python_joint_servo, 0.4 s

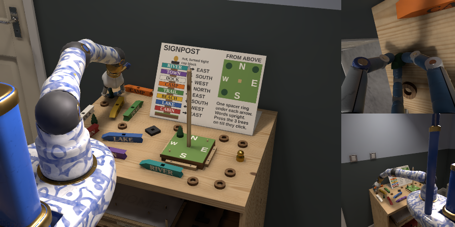R joints -29 84 -38 43 73 45 117, 755 255 784, 35 35 -87, -62 -61 -50, 17, tips 0 -16 146, 15 8 145, -15 7 145. Torso joints 558. Base. Camera -708 -616 1666, 80 32 -51, 37 -93 -2
arm.servo_j([-0.499, 1.461, -0.664, 0.759, 1.281, 0.778, 2.046])
arm.gripper.move(0.017)
arm.move_thumb(0.000, -0.016, 0.146)
arm.move_index(0.015, 0.008, 0.145)
arm.move_middle(-0.015, 0.007, 0.145)
torso.move(0.558)
base.move(0.000, 0.000, 0.000)

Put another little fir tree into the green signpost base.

arm.servo_j([-0.515, 1.356, -0.649, 0.895, 1.277, 0.792, 1.963])
arm.gripper.move(0.000)
arm.move_thumb(0.000, -0.004, 0.140)
arm.move_index(0.001, 0.001, 0.138)
arm.move_middle(0.000, 0.000, 0.137)
